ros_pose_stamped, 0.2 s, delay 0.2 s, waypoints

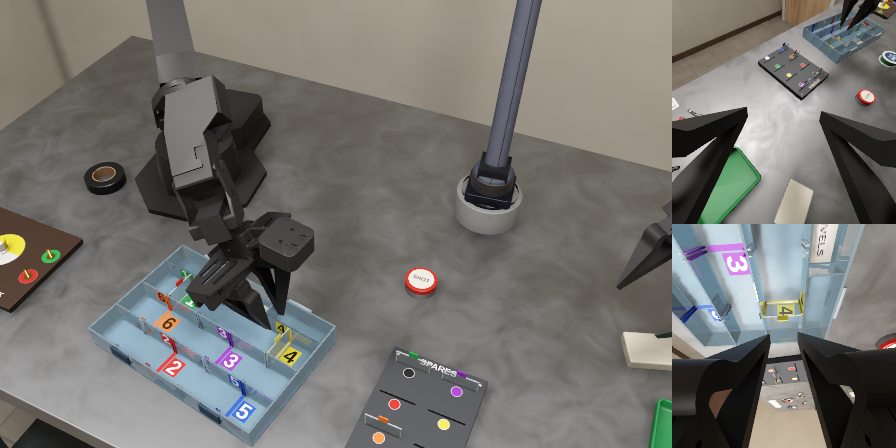R 349 -215 82, 10 38 -92, -97 26 0, 25. L 281 190 174, 44 -62 -64, -81 -58 0, 66. Camera 796 23 728, -67 -23 -70, -31 95 -1
right_pose: {position: {x: 0.3486, y: -0.2155, z: 0.0820}, orientation: {x: -0.595, y: 0.778, z: 0.123, w: 0.160}}
right_gripper: {position: 0.0249}
left_pose: {position: {x: 0.2813, y: 0.1895, z: 0.1737}, orientation: {x: 0.806, y: -0.413, z: 0.375, w: 0.195}}
left_gripper: {position: 0.0660}

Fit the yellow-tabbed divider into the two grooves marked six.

right_pose: {position: {x: 0.3505, y: -0.2124, z: 0.0760}, orientation: {x: -0.596, y: 0.777, z: 0.123, w: 0.162}}
left_pose: {position: {x: 0.2823, y: 0.1886, z: 0.1736}, orientation: {x: 0.802, y: -0.420, z: 0.377, w: 0.196}}
